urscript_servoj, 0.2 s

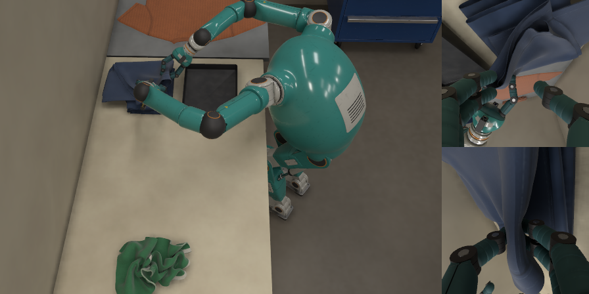R joints 121 17 -70 81 -121 55 72, 545 284 109, 42 62 -66, -73 -19 -65, 1, tips 0 -10 147, 12 7 148, -12 9 148. L joints 98 121 -72 98 -28 60 4, 500 410 169, 42 -61 -67, 90 34 26, 44, tips 0 31 146, 12 -30 147, -12 -30 147. Torso joints 338. Base. Camera -517 1363 1651, 34 -47 -81, -82 -58 0
servoj([2.1111, 0.3048, -1.2283, 1.4078, -2.1205, 0.9641, 1.2516]) # right
rq_move(253) # right
set_thumb([0.000, -0.010, 0.147]) # right
set_index([0.012, 0.007, 0.148]) # right
set_middle([-0.012, 0.009, 0.148]) # right
servoj([1.7021, 2.1065, -1.2518, 1.7176, -0.4858, 1.0420, 0.0635]) # left
rq_move(165) # left
set_thumb([0.000, 0.031, 0.146]) # left
set_index([0.012, -0.030, 0.147]) # left
set_middle([-0.012, -0.030, 0.147]) # left
set_torso([0.338])
set_base([0.000, 0.000, 0.0000])

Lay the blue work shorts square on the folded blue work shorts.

rq_move(255) # right
set_thumb([0.000, -0.001, 0.143]) # right
set_index([0.012, -0.001, 0.145]) # right
set_middle([-0.012, 0.002, 0.145]) # right
servoj([1.6414, 2.0892, -1.2337, 1.6630, -0.4551, 1.0559, 0.3559]) # left
rq_move(166) # left
